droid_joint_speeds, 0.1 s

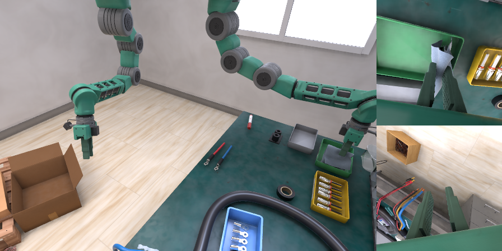R joints 13 -44 52 96 157 97 45, 416 -301 834, 42 2 -91, -91 -5 -42, 24. L joints 54 31 32 32 143 117 -40, 371 737 843, 3 -2 -100, 80 -59 4, 13. Torso joints 282. Base. Camera 1042 81 1439, -82 1 -57, 0 100 3

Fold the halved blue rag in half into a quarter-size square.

[0.00, 0.00, 0.00, 0.00, 0.00, 0.00, 0.00, 0.77, 0.14, 0.05, -0.17, -0.05, 0.04, -0.24, 0.04, 0.93, 0.000, 0.000, 0.000, 0.00]
